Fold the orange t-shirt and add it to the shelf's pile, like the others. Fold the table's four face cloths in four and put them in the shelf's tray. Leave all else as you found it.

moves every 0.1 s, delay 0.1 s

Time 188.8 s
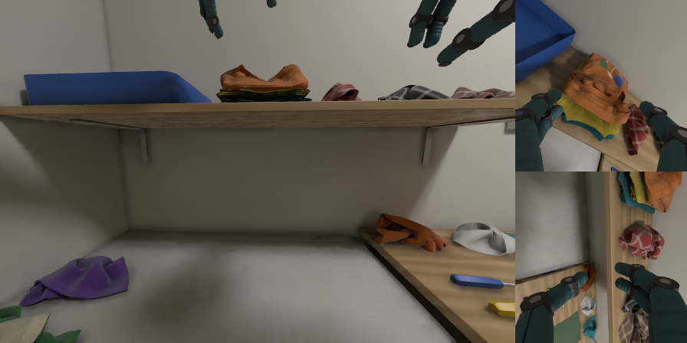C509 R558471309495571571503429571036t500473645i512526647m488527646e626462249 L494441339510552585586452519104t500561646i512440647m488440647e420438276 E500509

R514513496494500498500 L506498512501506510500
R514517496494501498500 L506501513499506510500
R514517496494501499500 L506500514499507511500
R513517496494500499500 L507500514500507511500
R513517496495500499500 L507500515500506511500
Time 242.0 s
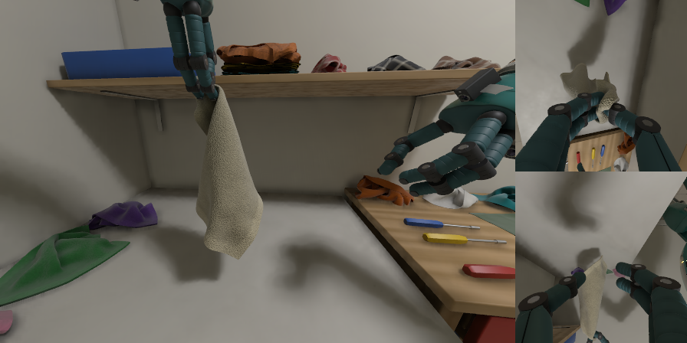C517 R549516310430571506491500400040t500471645i512528647m488528647e626497244 L479486328502594534508466594000t500507646i512497646m488493647e409448285 E503517

hold
hold
hold
hold
hold
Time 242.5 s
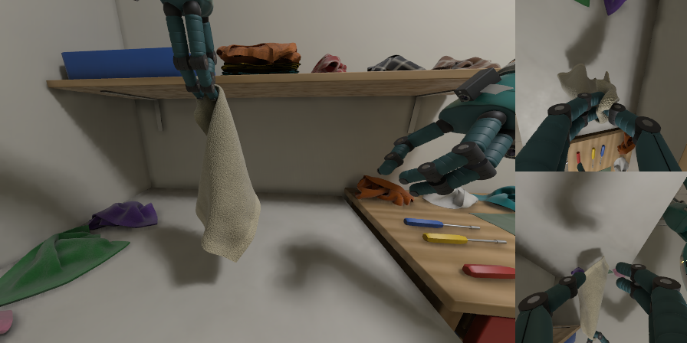C517 R549516310430571506491500400040t500471645i512528647m488528647e626497244 L479486328502594534508466594000t500507646i512497646m488493647e409448285 E503517

hold
hold
hold
hold
hold
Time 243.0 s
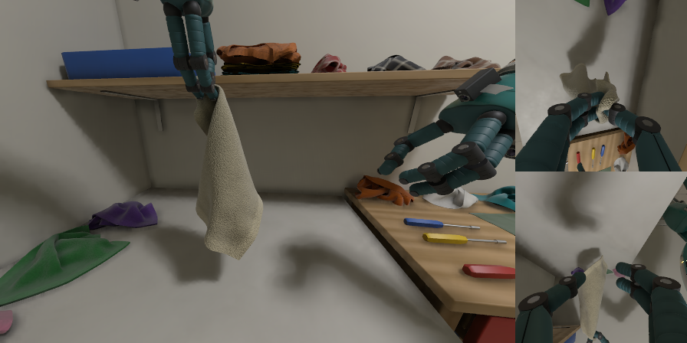C517 R549516310430571506491500400040t500471645i512528647m488528647e626497244 L479486328502594534508466594000t500507646i512497646m488493647e409448285 E503517

hold
hold
hold
R499500500500500501500 L500500500500503501500
R497501500 L499500501500507502500
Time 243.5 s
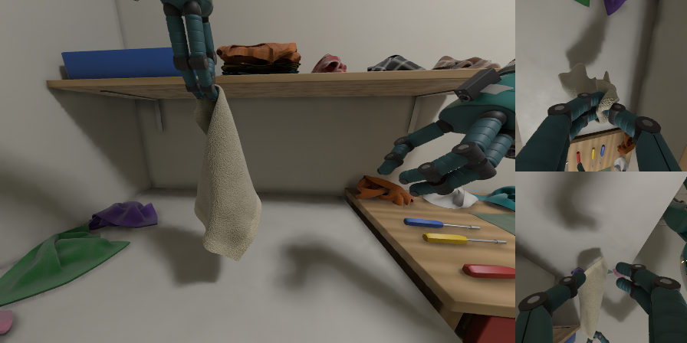C517 R549516310430571506491500400040t500471645i512528647m488528647e626497244 L479486328502594534510466593000t500507646i512497646m488493647e409448285 E503517

R495501500500500501500 L499501501499510503500
R494501501 L498502501499512504500
R494501501500500501500 L498502501500514504500
R494501500501500502500 L498502501500515504500
R493501500 L498501501500516505500
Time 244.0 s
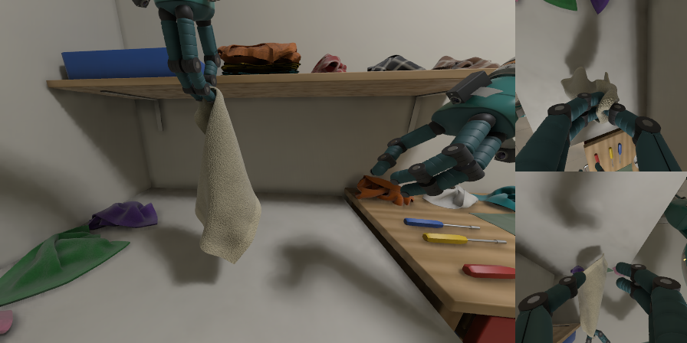C517 R546516310428569507491500400040t500471645i512528647m488528647e625499245 L478487329503594533535468588000t500507646i512497646m488494647e408449285 E503517

R493501501500501501500 L498501501499516505500
R493501501500501502500 L498502501499516505500
R493502500 L498502501500515505500t500467477
R493501500500500501500 L498502501500515505500
R493501500500500502500 L498502501499516505500
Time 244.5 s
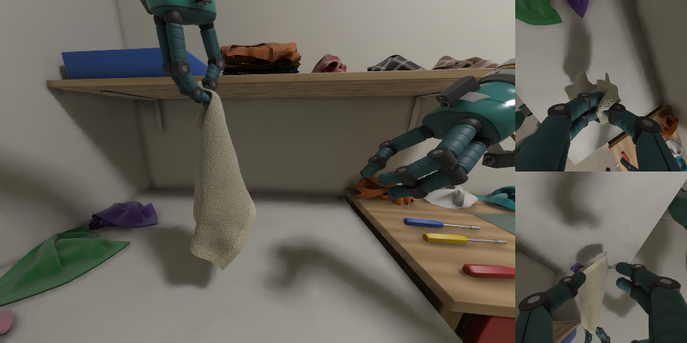C517 R542517310426567507490500400040t500471645i512528647m488528647e623500246 L477488329503595531562474574000t500507646i512497646m488494647e408450285 E503517

R493501500 L498502501499516505500
R493501500500500501500 L499502501500516505500
R493501501501501501500 L499502501500516505500
R493502501500501502500 L498502502499516505500
R493502500500500502500 L498502501499516505500
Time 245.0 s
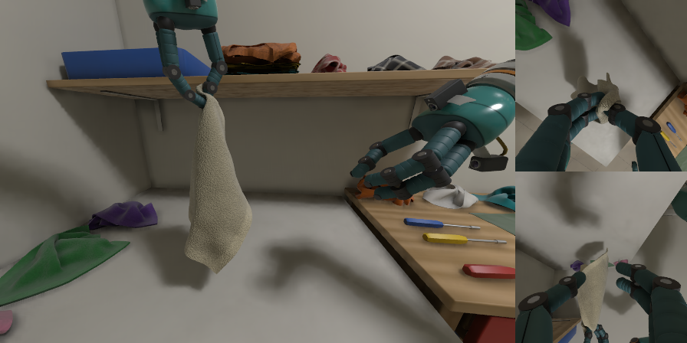C517 R538517310424565508489500401040t500471645i512528647m488528647e622503247 L476489330503596529584482551000t500507646i512497646m488494646e408450285 E503517

R493501500 L498502501500516505500
R494501500500500501500 L498501501500516505500
R493501501500501502500 L498501502499516505500
R493501501 L498502502499516505500
R493501500501500501500 L498502501500515505500
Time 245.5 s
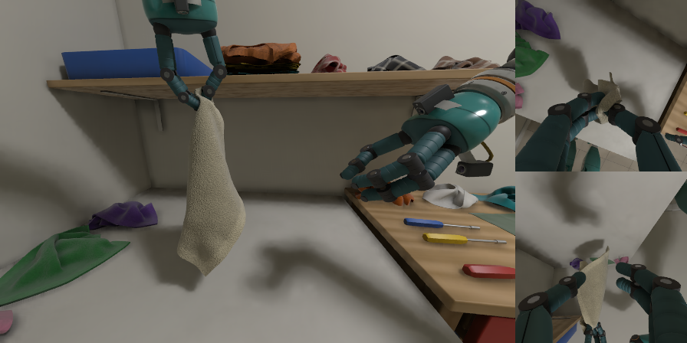C517 R534518311423563509489500401040t500471645i512528647m488528647e620504248 L475490331502596527597491524000t500507646i512497646m488494646e408451286 E503517

R493501500501500502500 L498502501500515505500
R493502500 L498502501499516505500
R494501500500501501500 L498502501499516504500m500526485
R493501501500501502500 L498501501500516504500
R493501501 L498501501500516504500
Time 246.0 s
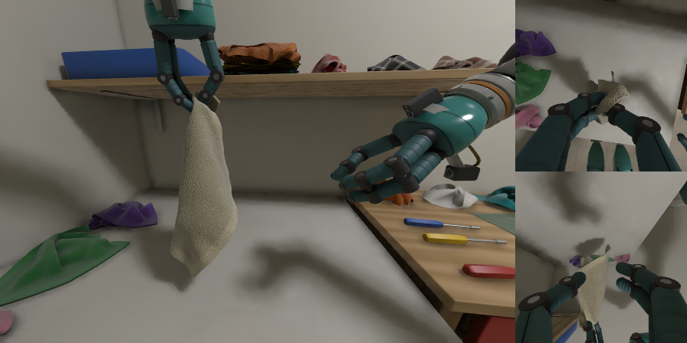C517 R530518311421560510488500401040t500471645i512528647m488528647e619506248 L474491331501597526600500494000t500507646i512497646m488494646e407452285 E503517

R493502500500501501500 L498502501500516504500
R493501500500501502500 L498502501500517503500
R493501501500501502500e499501500 L498502501500517503500
R493501502501501502500 L498502501499516504500
R494501501 L498502501499516504500
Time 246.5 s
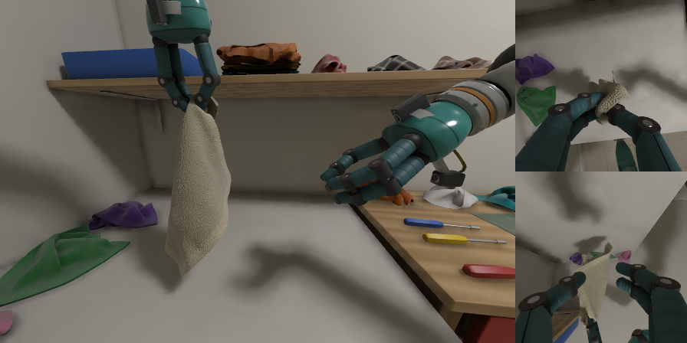C517 R526519311419558512486500401040t500471645i512528647m488528647e618508249 L473492332502597525593507464000t500507645i512497646m488494646e407452285 E503517

R494502501500501501500 L499503501500516504500
R493501501500501502500 L498502501500516504500
R493501501 L498502501500516504500
R493502501500501502500 L498502501500516504500
R493501502 L498502501500517504500
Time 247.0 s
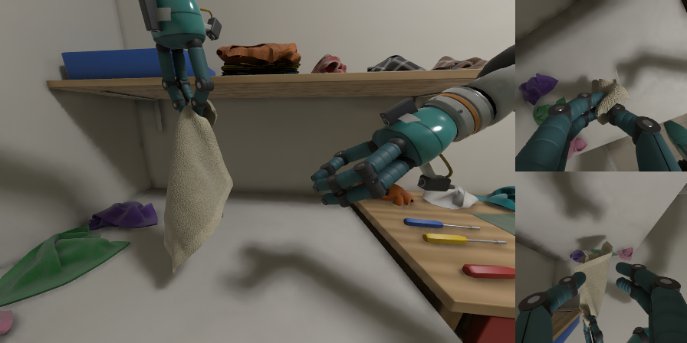C517 R522520312418555513485500401040t500471645i512528647m488528647e616510249 L472493333502597524577514437000t500507645i512497646m488494646e406453285 E503517

R493502501500501501500 L498502501499516504500
R493501502501501502500 L498501502499516504500
R494501502 L498502501500516504500
R494501502500501501500 L498502501500516503500
R493501502500501502500 L498502501500516503500
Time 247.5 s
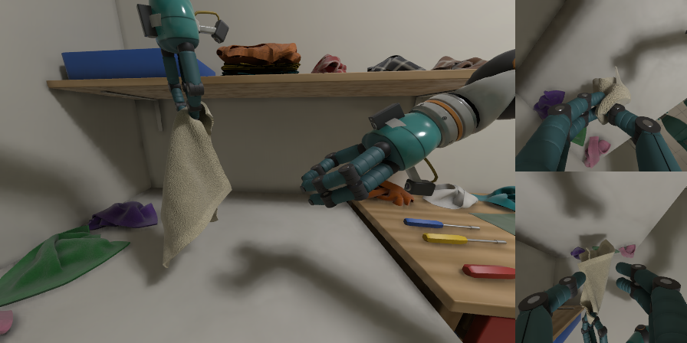C517 R519520313417553515483500401040t500471645i512528647m488528647e614512250 L471494333502597522553518417000t500507645i512497646m488494646e406454285 E503517

R493502501 L498502501500517504500
R493502501500501502500 L498502501500517504500
R493501502 L498502501499515504500
R494501502501501501500 L499502501499513503500
R496501501 L499501501500511502500
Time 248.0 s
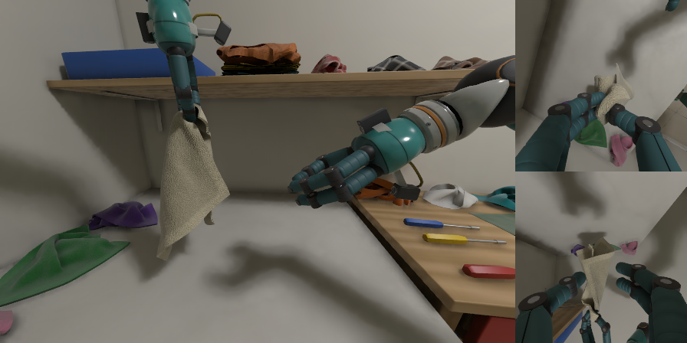C517 R515521314415550516482500402040t500471645i512528647m488528647e612514251 L470496334501598521525520405000t500507645i512497646m488494646e406455285 E503517

R497501500500500501500 L499500501500508502500
L500500500500504501500
hold
L500500500
hold
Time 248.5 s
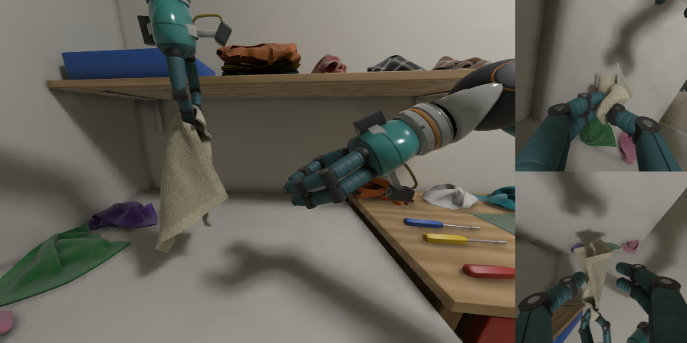C517 R514521314415550516482500402040t500471645i512528647m488528647e611515251 L470496334501598521518520404000t500507645i512497646m488494646e406455285 E503517

hold
hold
hold
hold
hold
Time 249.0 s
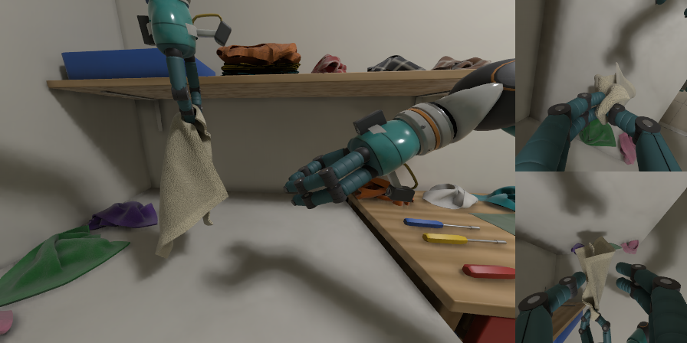C517 R514521314415550516482500402040t500471645i512528647m488528647e611515251 L470496334501598521518520404000t500507645i512497646m488494646e406455285 E503517

hold
hold
hold
hold
hold
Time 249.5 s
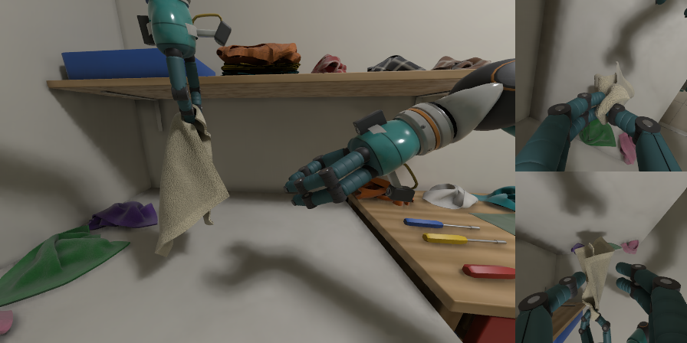C517 R514521314415550516482500402040t500471645i512528647m488528647e611514251 L470496334501598521518520404000t500507645i512497646m488494646e406455285 E503517

hold
hold
hold
hold
hold
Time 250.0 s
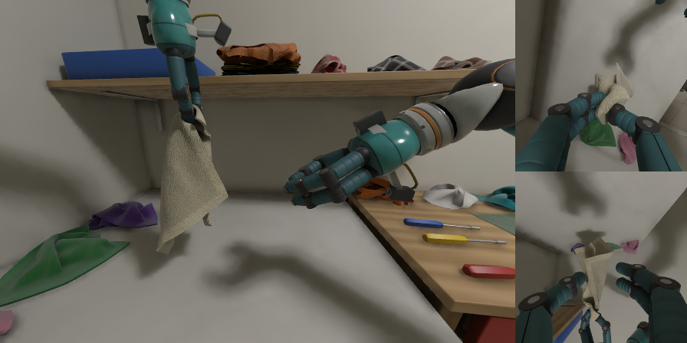C517 R514521314415550516482500402040t500471645i512528647m488528647e611514251 L470496334501598521518520404000t500507645i512497646m488494646e406455285 E503517

hold
hold
hold
hold
hold
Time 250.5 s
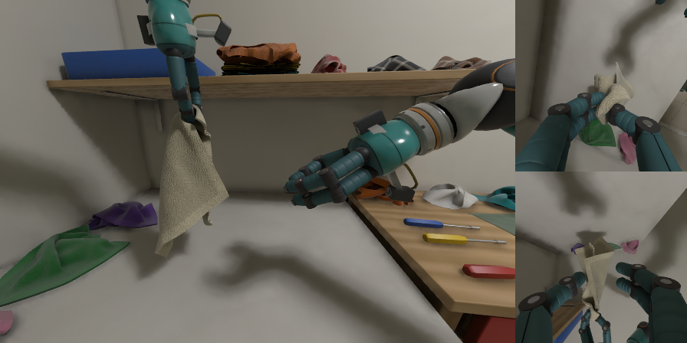C517 R514521314415550516482500402040t500471645i512528647m488528647e611514251 L470496334501598521518520404000t500507645i512497646m488494646e406455285 E503517

hold
hold
R498500506500499500500
R495500512500497501500
R492501517500494502500
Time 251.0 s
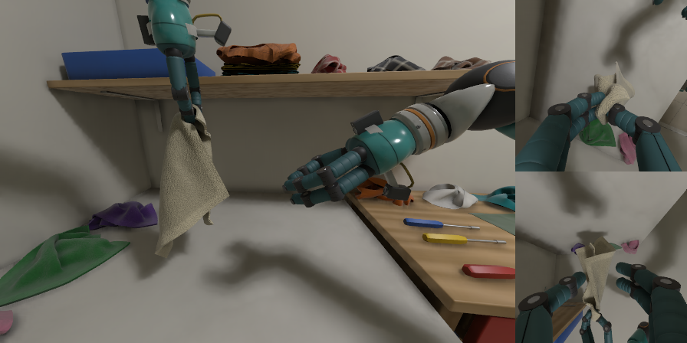C517 R513521317414549514484500401040t500471645i512528647m488528647e609515253 L470496334501598521518520404000t500507645i512497646m488494646e406455285 E503517

R490502520499492502500
R489501521499492502500
R488502521500492502500 L500500500500501500500
R487503520500491502500
R486503518500491502500
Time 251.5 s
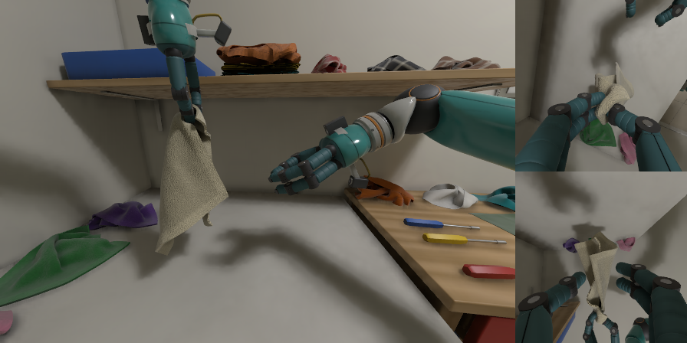C517 R507522327411545499500499400040t500471645i512528647m488528647e596513265 L470496334501598521517520404000t500507645i512497646m488494646e406455285 E503517

R486503516499492502500
R487504514499492502500
R487504512500491502500
R486504510500491502500
R485504508500492502500
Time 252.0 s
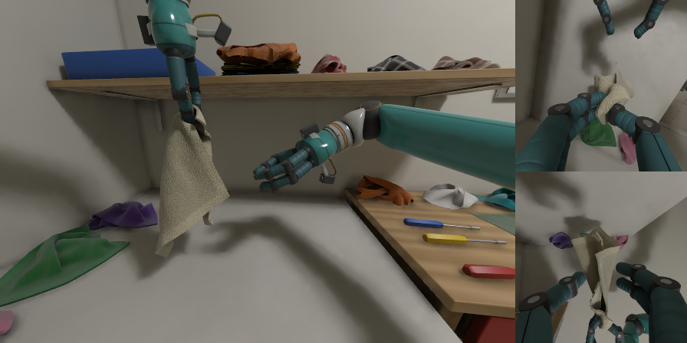C517 R499524334410541484517498402040t500471645i512528647m488528647e580508275 L470496334501598521517520404000t500507645i512497646m488494646e406455285 E503517

R485504507500492502500
R486504505500492502500
R488503503500494501500e470496507
R493503500499497500500e477505501 Le500496499
Re490505499
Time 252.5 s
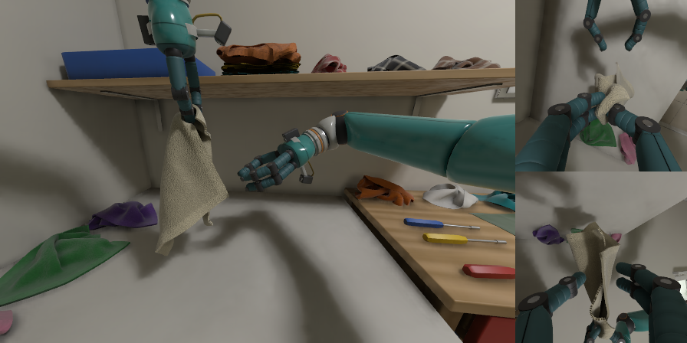C517 R492526336412538472529498404040t500471645i512528647m488528647e565505280 L470496334501598520517520404000t500507645i512497646m488494646e406454285 E503517

hold
hold
hold
hold
hold
hold
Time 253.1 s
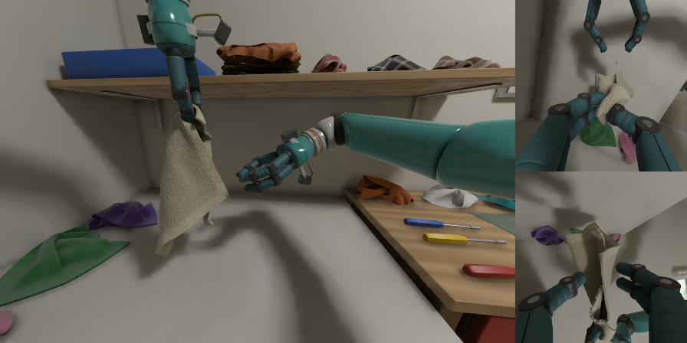C517 R492526336412539472529498404040t500471645i512528647m488528647e564505280 L470496334501598521517520404000t500507645i512497646m488494646e406454285 E503517

hold
hold
hold
R497501499501501500500
R494502498502501500500
R490505496503501500500
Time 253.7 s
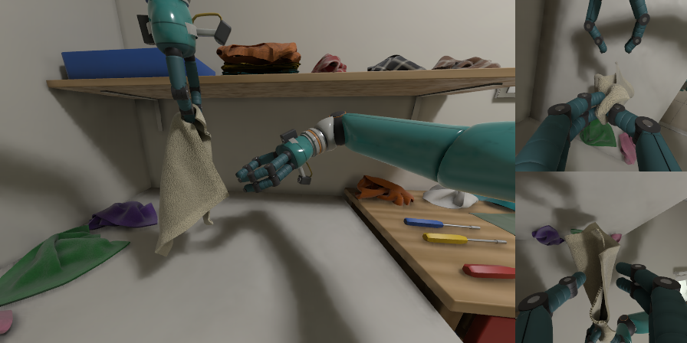C517 R491527336412539474528499404040t500471645i512528647m488528647e565507280 L470496334501598521517520404000t500507645i512497646m488494646e406454285 E503517

R486506495504502500500
R484507494504502500500
R485506494504502499500
R485506494504502499500
R486506494504502500500
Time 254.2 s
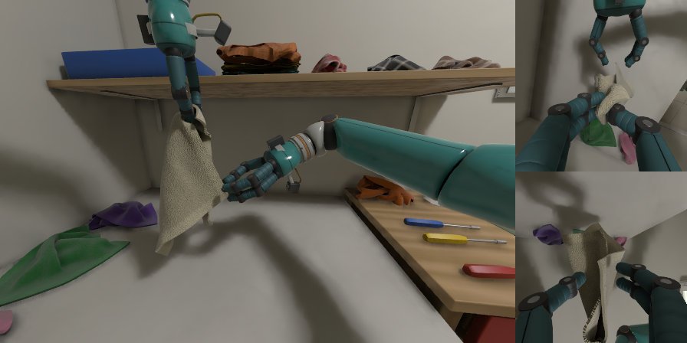C517 R483530333411542480525506403040t500471645i512528647m488528647e564513276 L470495334501598521517520404000t500507645i512497646m488494646e406454285 E503517

R488505495503501500500
R492504497502501500500
R496502499
hold
hold
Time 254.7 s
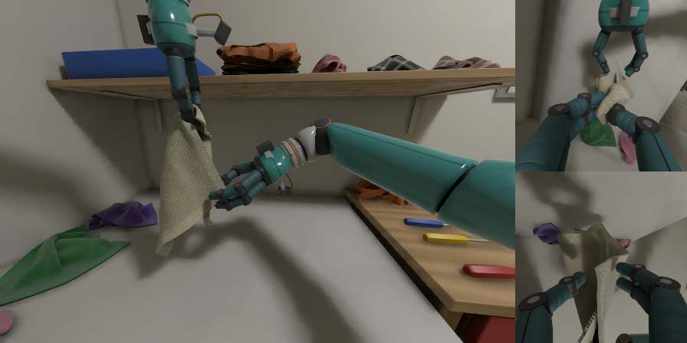C517 R480532331411542483523510403040t500471645i512528647m488528647e564516274 L470495334501598521517520404000t500507645i512497646m488494646e406454285 E503517

Rt500504500i500495500m500496500
Rt500505500m500495500
Rt500505500i500495500m500495500
Rt500505500i500495500m500495500
Rt500505500i500495500m500495500
Rt500505500i500495500m500495500
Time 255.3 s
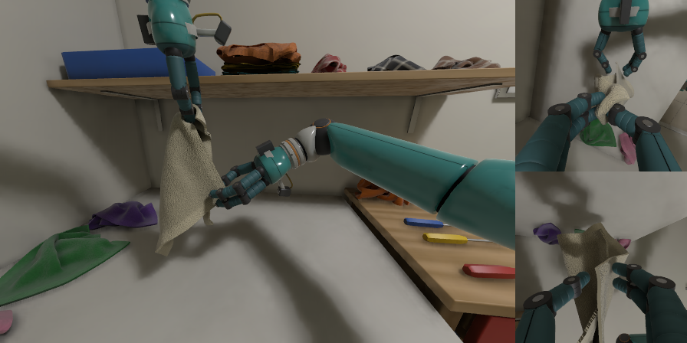C517 R480532331411542483523510403026t500478645i512521647m488521647e564516274 L470496334501598521517520404000t500507645i512497646m488494646e406454285 E503517

Rt500505500i500495500m500495500
Rt500505500i500495500m500495500
Rt500505500i500495500m500495500
Rt500505500i500495500m500495500
Rt500505500i500495500m500495500
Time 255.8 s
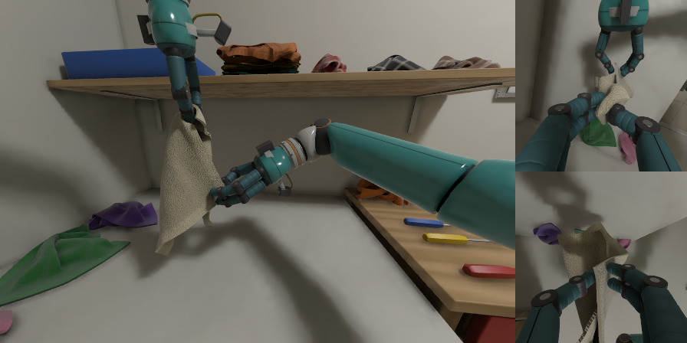C517 R480531331411542483523510403012t500485645i512514647m488514647e564516274 L470496334501598521517520404000t500507645i512497646m488494646e406454285 E503517

Rt500505500i500494500m500495500
Rt500505500i500494500m500495500
Rt500505500i500494500m500495500
Rt500505500i500494500m500495500
Rt500505500i500494500m500494500
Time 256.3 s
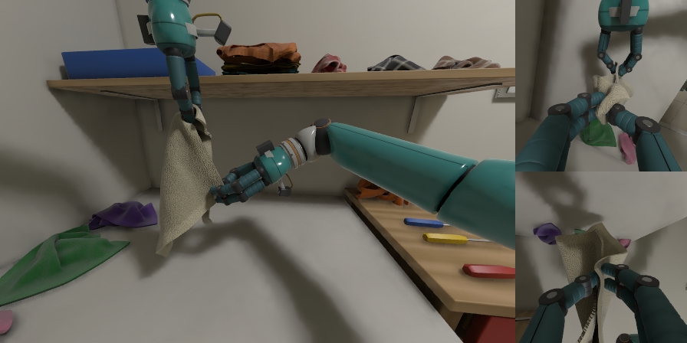C517 R480532331411542483523510403001t500491646i512508648m488509647e564516274 L470496334501598521517520404000t500507645i512497646m488494646e406454285 E503517

Rt500506499i500493499m500493499
Rt500502499i500493498m500492499
Rt500510496i500491496m500492497
Rt500523488i500481490m500482491
Rt500534479i500473484m500474485
